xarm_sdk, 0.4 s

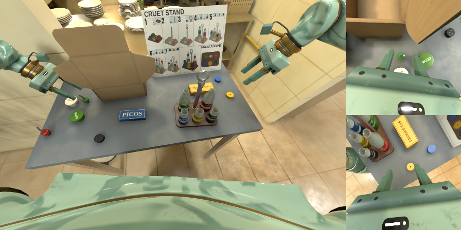R 530 -275 154, 7 40 -91, 99 -16 0, 59. L 480 456 77, -1 -58 -82, -100 3 0, 50. Base. Camera 145 3 470, 51 2 -86, 4 -100 0
right.set_servo_cartesian([530.4, -275.0, 153.7, 179.8, -24.1, 81.2])
right.set_gripper_position(456)
left.set_servo_cartesian([480.4, 456.0, 76.8, -180.0, -35.4, -91.5])
left.set_gripper_position(383)
base.move(0.0, 0.0, 0.0)

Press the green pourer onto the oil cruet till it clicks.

right.set_servo_cartesian([530.3, -275.1, 153.8, 179.8, -24.2, 81.2])
left.set_servo_cartesian([482.7, 455.2, 60.5, -179.3, -35.3, -92.3])
